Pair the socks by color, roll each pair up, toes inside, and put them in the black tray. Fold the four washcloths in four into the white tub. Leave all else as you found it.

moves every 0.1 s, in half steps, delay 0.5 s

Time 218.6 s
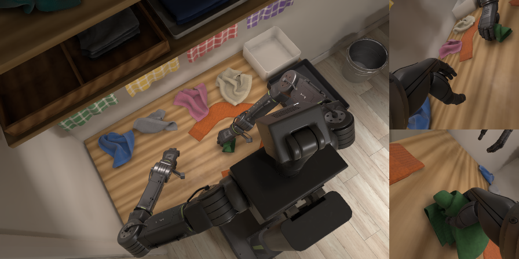C568 R507867377500600500405500469016t513524605i518553605m503553605r489548602l476550592e573766400 L449838347500600501485501401046t513491604i518432606m503431606r489431602l477430592e433757261

R549426540500520500500t500502500m500499500r500498499
R559438548498520500500e570446523
R562452550498518500500l501499500e569452515
R560462550500516500500i500498500m500499500r501498500e561458510
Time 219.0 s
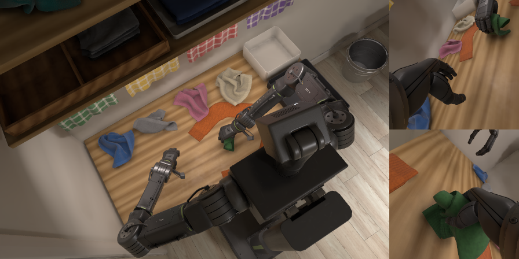C568 R508857379500600500403500477015t513524605i518552606m503551605r489547603l476548592e578761404 L449838347500600501485501401046t513491604i518432606m503431606r489431602l477430592e433757261

R551474543500514500500t500503499l500499500
R540484533500510500500
R524492519i500498499m500498499l500499500
hold
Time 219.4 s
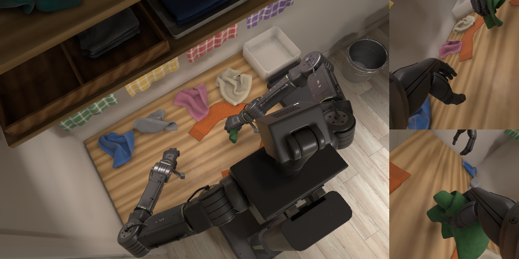C568 R517844387500600500401500489015t513524605i518552606m503551605r489546602l476547592e590752409 L449838347500600501485501401046t513491604i518432606m503431606r489431602l477430592e433757260

Rm500499500 L502500498
Rt500503500
R502498498
hold
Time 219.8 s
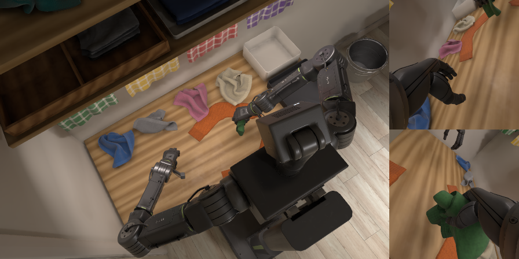C568 R525840394500600500400500496014t513524605i518551606m503551606r490546603l476547592e600746410 L449838347499600501485501401046t513491604i518432606m503431606r489431602l477430592e433757260

hold
hold
hold
hold
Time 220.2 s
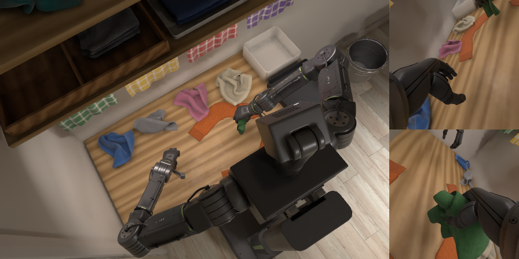C568 R525840395500600500400500497013t513524605i518550605m503550606r490545603l477546592e601745410 L449838347500600501485501401046t513491604i518432606m503431606r489431602l477430592e433757260

hold
hold
hold
hold
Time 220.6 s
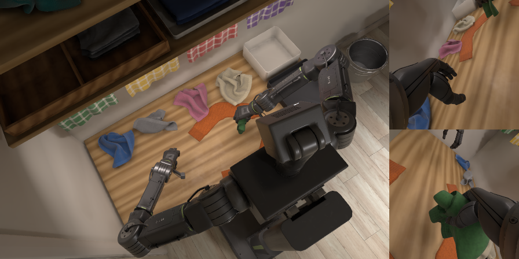C568 R526840395500600500400500497013t513524605i518550605m503550606r490545603l477546592e601745410 L449838347499600501485501401046t513491604i518432606m503431606r489431602l477430592e433757260

hold
hold
hold
hold
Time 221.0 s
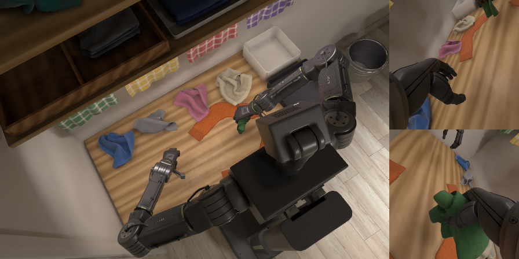C568 R526840395500600500400500497013t513524605i518550605m503550606r490545603l477546592e601745410 L449838347500600501485501401046t513491604i518432606m503431606r489431602l477430592e433757260

hold
hold
hold
R515490506500506500500
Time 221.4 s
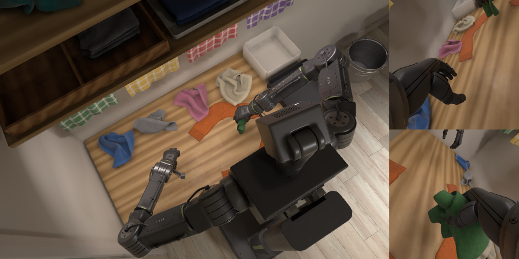C568 R526840395500600500400500497013t513524605i518550605m503550606r490545603l477546592e601745410 L449838347500600501485501401046t513491604i518432606m503431606r489431602l477430592e433757260

R530480516500512500500
R549470526500520500500
R565464532500524500500
R574464535500526500500
R578466538500528500500
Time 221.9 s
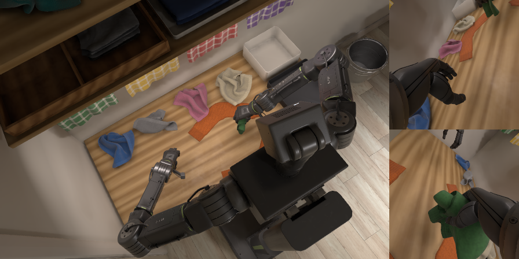C568 R526840395500600500400500497013t513524605i518550605m503550606r490545603l477546592e601745410 L449838347500600501485501401046t513491604i518432606m503431606r489431602l477430592e433757260

R580470538500528500500
R580474538500528500500
R582476538500528500500
R582480538500528500500
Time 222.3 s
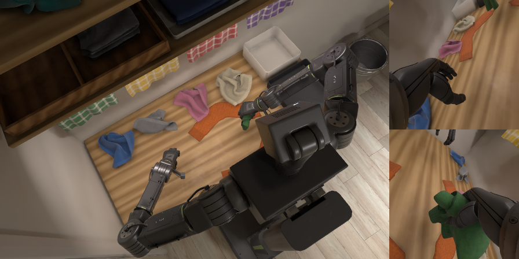C568 R532835399500600500400500507013t513524605i518550605m503550606r490545603l477546592e610742409 L449838347500600501485501401046t513491604i518432606m503431606r489431602l477430592e433757260

R584482537500528500500
R584486537500528500500
R584488537500530500500
R584490537500530500500m500499500
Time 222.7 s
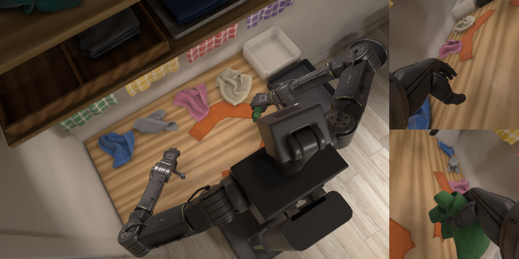C568 R546830406500600500403500523013t513524605i518550605m503550606r490545603l477546592e625737404 L449838347500600501485501401046t513491604i518432606m503431606r489431602l477430592e433757260

R586492537500528498500
R586494537502528498500r500498499
R586498535502528500500t500503499l500499500
R586500535500528500500
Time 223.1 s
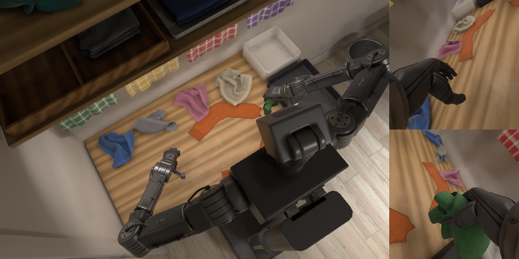C568 R560827413500600500408500539013t513524605i518550605m503550606r490545603l477546592e637733396 L449838347500600501485501401046t513491604i518432606m503431606r489431602l477430592e433757260

R586502535500528500500
R584506537500528500500
R584510535500528498500
R584512535500528498500
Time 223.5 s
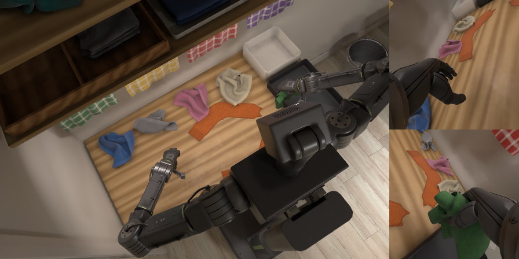C568 R575825421500600500416500555013t513525605i518550605m503550606r490545603l477546592e646731389 L449838347499600501485501401046t513491604i518432606m503431606r489431602l477430592e433757261

R579514532500526498500
R571516529502524500500
R556516521502520500500
R540514515500516500500
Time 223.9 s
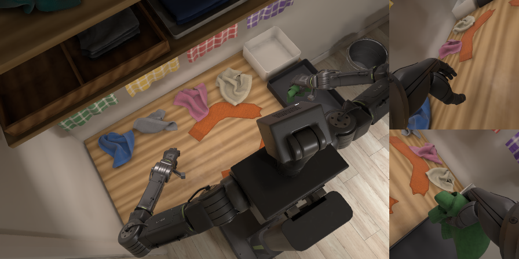C568 R590826427499600500427500568012t512525605i518550605m503550606r489545602l476545592e651729383 L450838347499600501485501401046t513491604i518432606m503431606r489431602l477430592e433757261

R521508509
R510504503
hold
hold
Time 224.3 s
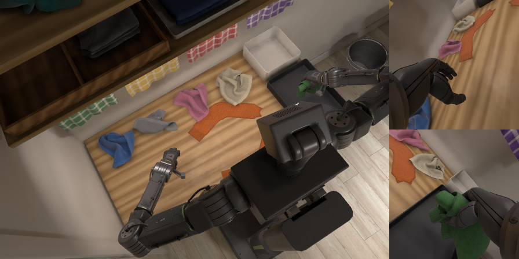C568 R604829434500600500439500579012t512525605i518550605m503550606r489545602l476545592e652729381 L450838347499600501485501401046t513491604i518432606m503431606r489431602l477430592e433757261

hold
hold
hold
hold
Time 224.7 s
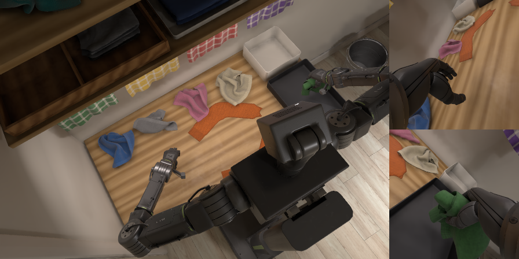C568 R609831436499600500444500583012t512525605i518550605m503550606r489545602l476545592e652729381 L450838347499600501485501401046t513491604i518432606m503431606r489431602l477430592e433757261

R499500496
hold
hold
R498498498
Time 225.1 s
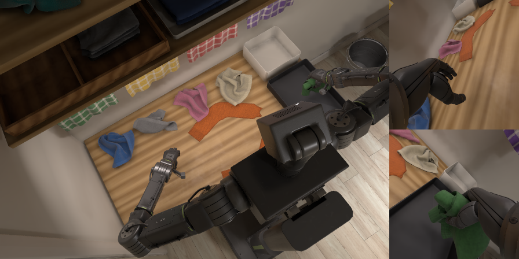C568 R609831436500600500444500583012t512525605i518550605m503550606r489545602l476545592e652729381 L450838347499600501485501401046t513491604i518432606m503431606r489431602l477430592e433757261

hold
hold
R500498498
hold
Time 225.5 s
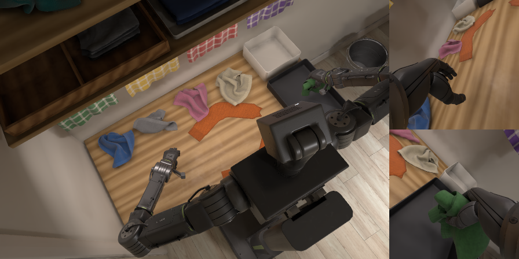C568 R609831436500600500444500583012t512525605i518550605m503550606r489545602l476545592e652729381 L450838347499600501485501401046t513491604i518432606m503431606r489431602l477430592e433757261

hold
hold
hold
hold
hold
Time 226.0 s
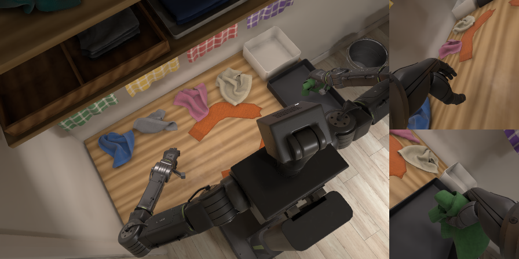C568 R609831436500600500444500583012t512525605i518550605m503550606r489545602l476545592e652729381 L450838347499600501485501401046t513491604i518432606m503431606r489431602l477430592e433757261

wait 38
R500510498
R502522498
R502538500
R500548502
R498554502
R498556504
R495554507
R495554511
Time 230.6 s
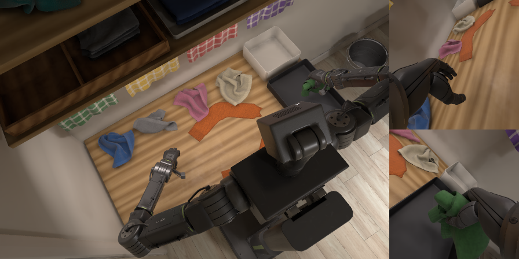C568 R609833436500600500444500583012t512525605i518550605m503550606r489545602l476545592e651730382 L450838347499600501485501401046t513491604i518432606m503431606r489431602l477430592e433757261

R492554515e470548516
R492552517e470552512
R487548523e471558504
R485546526e477568489
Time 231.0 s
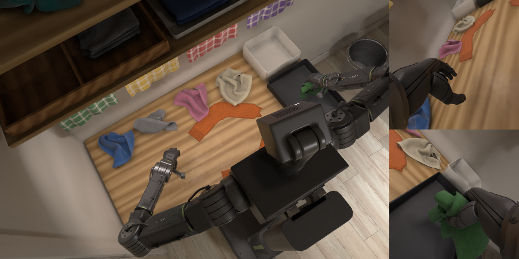C568 R609842437500600500444500583012t512525605i518550605m503550606r490545602l476545592e647735387 L449838347499600501485501401046t513491604i518432606m503431606r489431602l477430592e433757261

R482542530e481582471
R486538531e483588460
R490534533502502498500e474584463
R489530537e463574477
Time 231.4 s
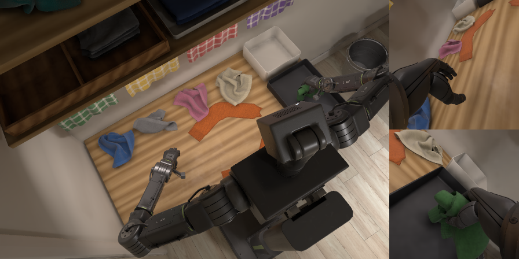C568 R607851440499600499444500583012t512525605i518550605m503550606r489545602l476545592e642744389 L450838347499600501485501401046t513491604i518432606m503431606r489431602l477430592e433757261

R483524538e452560494
R479520540e449548504
R480514534e453536508
R483510526e461526509
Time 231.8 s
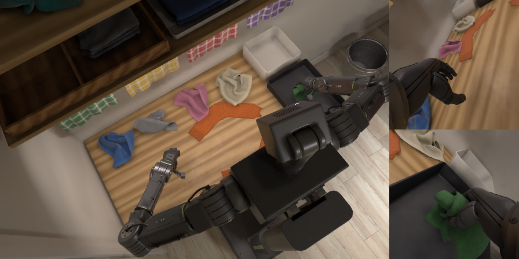C568 R603859445500600499444500583012t512525605i518550605m503550606r490545602l476545592e638757385 L449838347499600501485501401046t513491604i518432606m503431606r489431602l477430592e433757261

R490504517r500499500e475514509
hold
hold
hold
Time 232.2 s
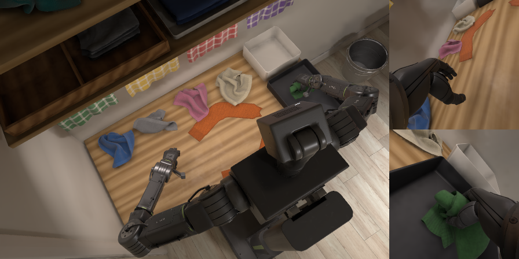C568 R601864451500600500444500583012t512525605i518550605m503550606r490545602l476545592e631769382 L449838347499600501485501401046t513491604i518432606m503431606r489431602l477430592e433757261

R500498498
hold
hold
R499498496505500505500
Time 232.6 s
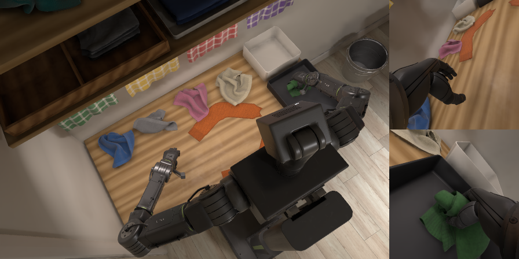C568 R598866455500600500444500583012t512525605i518550605m503550606r489545602l476545592e626772384 L449838347499600501485501401046t513491604i518432606m503431606r489431602l477430592e433757261

R501498492511500507500
R503498488520500515500
R506496485528500518500
R512496483532500520500
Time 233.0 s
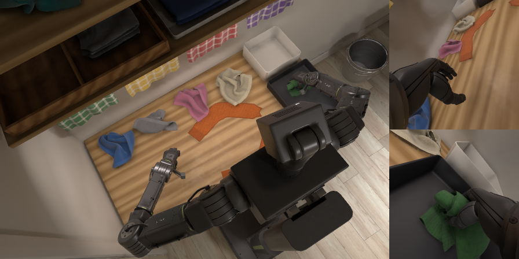C568 R598865455500600500445500583012t512525605i518550605m503550606r489545603l476545592e626772384 L449838347499600501485501401046t513491604i518432606m503431606r489431602l477430592e433757261

R516496482532500518500
R516498484526502515500
R512500487521502513500
Rt500501500i499500500m500501500r500501500l500502500
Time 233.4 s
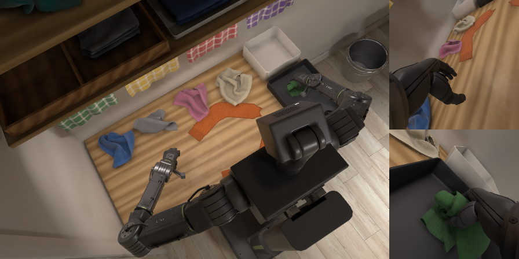C568 R598865454494600508444491583012t512525605i518550605m503550606r489545603l476545592e627774380 L449838347499600501485501401046t513491604i518432606m503431606r489431602l477430592e433757261

R503500494500500500500t500502500r500504500l500505500
R502498496493500495500t500496500i500506500m500507499r500512500l500510500
R502498496491500495500t500497500i500506500m500506500l500509500
R502498496493500495500t500496500i500506500m500505500r500508499l500509500
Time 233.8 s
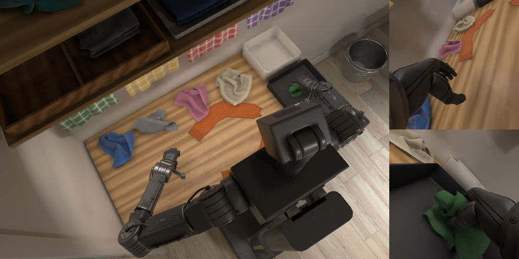C568 R600865453484596524447471579012t512525604i518550605m503550606r489545603l476545592e626784367 L449838347499600501485501401046t513491604i518432606m503431606r489431602l477430592e433757261

R503498494493500495500t500498500i500503500r500503500l501503499
R502498496495500495500t500495500i500504500m500505500r500505500l501507499
R500498496494500497500t500498500i500502500m500503500r500503500l500502500
R502498496494500497500t500495500i500504500m500505500r500505500l500506500
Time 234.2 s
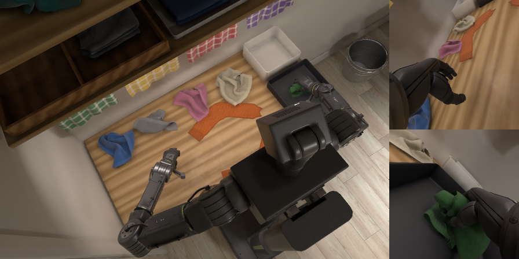C568 R600865452484596524447471579018t512524605i517554605m503554605r489553603l476553592e625785365 L449838347499600501485501401046t513491604i518432606m503431606r489431602l477430592e433757261

R502496496494500497500t500499500i500502500m500502500r500501500l500501500
R502496496496500498500t500495500i500505500m500505500r500504500l500506500
R502496496496500498500t500499500i500502500m500502500r500502500l500504500
R503498494t500495500i500504500m500504500r500505500l500505500
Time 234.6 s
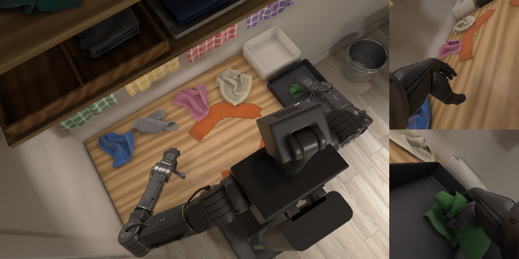C568 R601865451486597521446475581025t512520605i517559605m503558606r489559602l477559592e628783367 L449838347499600501485501401046t513491604i518432606m503431606r489431602l477430592e433757261

R503498494496500498500t500499500i500501500m500501500r500501500l500504500
Rt500494500i500505500m500504500r500505500l500504500
R502498496t500499500i500501500m500502500r500501500l500505500
R502498496498500498500t500494500i500505500m500505500r500505500l500503500
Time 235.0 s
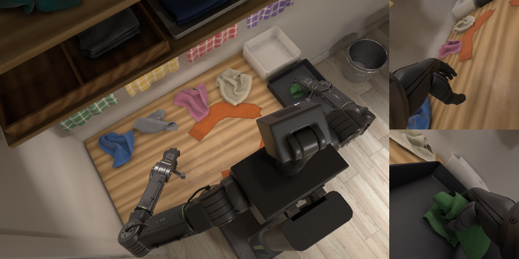C568 R601864451488598518446479581035t512516605i517564606m503564606r489563602l477565592e630780369 L449838347499600501485501401046t513491604i518432606m503431606r489431602l477430592e433757261

Rt500490500i500509500m500509500r500509500l501504500
R502498496t500488500i500511500m500511500r500511500l501505499
Rl500505499
Rl500504498
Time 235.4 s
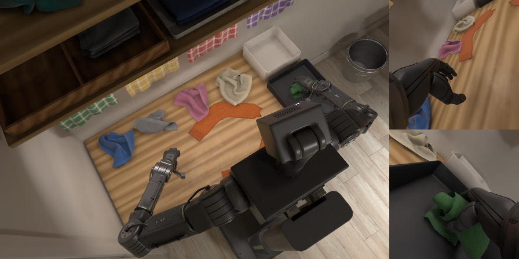C568 R602864450489598516446481582042t512512605i518567606m503567606r489568602l477571592e631779370 L449838347499600501485501401046t513491604i518432606m503431606r489431602l477430592e433757261

hold
hold
hold
hold
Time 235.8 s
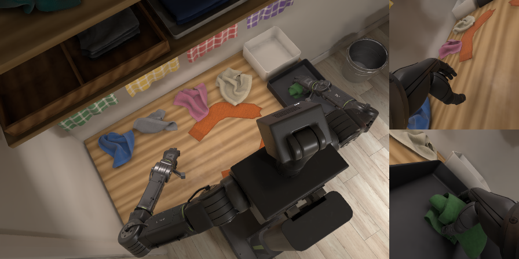C568 R602864450490598515445482582063t512502605i518577606m503577606r489577603l477577591e632778370 L449838347499600501485501401046t513491604i518432606m503431606r489431602l477430592e433757261

hold
R500498498498500500500t501497500i500503500m500503500r500503500l500502499
R500498496i500504500r500504500l500503499
R502498496t500496500i500505500m500504500r500505500l500504499
R503498494498500500500t500497500
Rt500496499i500503499m500505499r500504500l500502499
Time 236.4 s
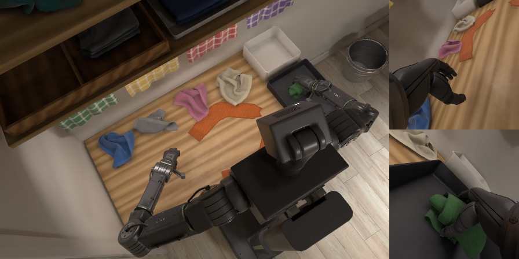C568 R602864450490598515445482582067t512499605i518579606m503579606r489579602l477580589e632778370 L449838347499600501485501401046t513491604i518432606m503431606r489431602l477430592e433757261

R503498494498500498500
Rt500496499i500504499m500505500r500505500l499504498
R502498496
R502498496
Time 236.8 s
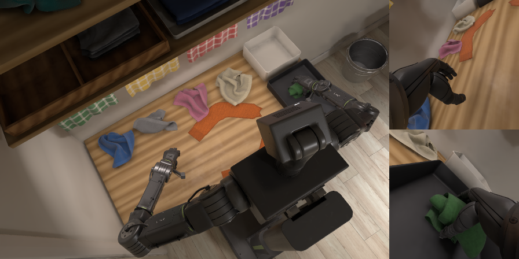C568 R602864450491599514445483582076t513495605i518584606m503583606r489584603l477584588e632777370 L449838347499600501485501401046t513491604i518432606m503431606r489431602l477430592e433757261

R503498494498500500500
hold
hold
hold
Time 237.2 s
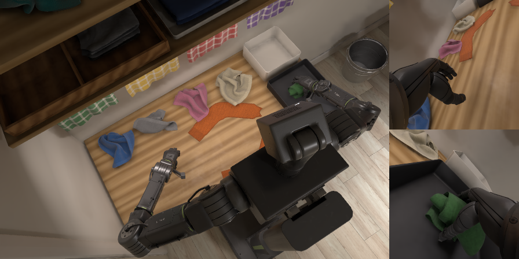C568 R603864449492599513445484582081t513491604i518588604m503589605r489589603l476587586e633776371 L449838347499600501485501401046t513491604i518432606m503431606r489431602l477430592e433757261

R500494498
R500480500498498498500
R500460500496496498500
R498436500495492495500
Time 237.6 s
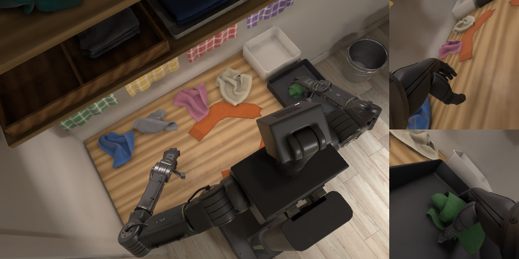C568 R603864448492599512445485582081t513490603i518589604m503590606r489590603l476588586e634776371 L449838347499600501485501401046t513491604i518432606m503431606r489431602l477430592e433757261

R499420496493492495500
R501412492491492493500
R503414488489492493500
R508424485489494495500
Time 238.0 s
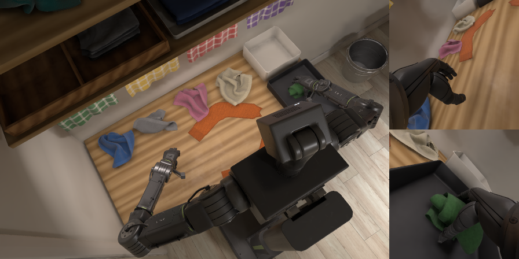C568 R603862449492599512445486582081t513490603i518589604m503590606r489590603l476588586e635774372 L449838347499600501485501401046t513491604i518432606m503431606r489431602l477430592e433757261

R508436483491494495500e510408530
R506444481493494495500e505424523
R506450483495496495500e504432517
R506456483494496497500e503444510
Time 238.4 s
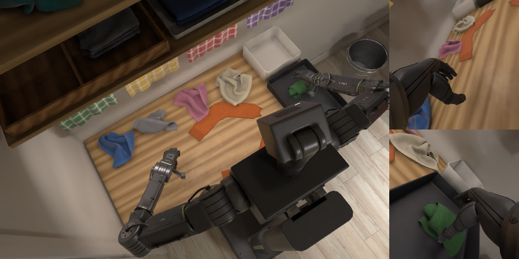C568 R602849448496600508440491580081t513490603i518589604m503590606r489590603l476588586e642756381 L450838347499600501485501401046t513491604i518432606m503431606r489431602l477430592e433757261

R506470485494498497500e503462506
hold
R503494494
hold
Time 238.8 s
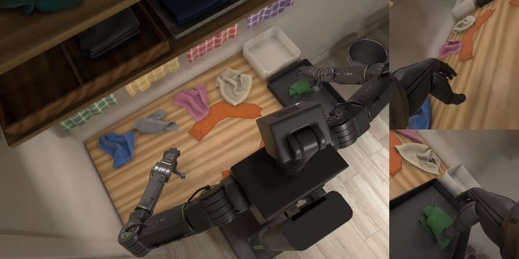C568 R603838446499600503437497578081t513490603i518589604m503590606r489590603l476588586e644739388 L449838347499600501485501401046t513491604i518432606m503431606r489431602l477430592e433757261

hold
hold
R496498498m500499500r501499500 Lt500499501m500501500r500501500l500501500
R485496488502506502500t500505501i500494501m500494500r501493500l501496502e497492506 L492500497500502500500t500494501i500505500m500506500r500505500l500505500
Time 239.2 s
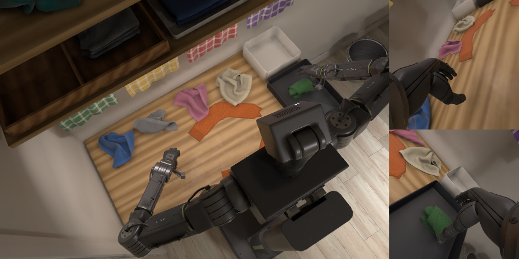C568 R604834444500600500436500577081t513490603i518589604m503590606r489590603l476588586e645731389 L450838347499600501485501401046t513491604i518432606m503431606r489431602l477430592e433757261

R475496475502514502500t500511501i500489501m500488500r500488500l501491504e497488506 L484500496500506500500t500495500
R461496459500524500500t500512501i500487501m500489500r500489499e500494500 L472500495500510500500t500496500i500505500m500506500r500505500l500505500
R450498445498530498500t500512500i500489500m500489500r500490499l500495503 L465500494500514500500t500496500i500505500m500504500r500505500l500504500
R446502435498534498500t500511500i500489500m500488500r500489500l500492502 L459500493500516500500t500496500
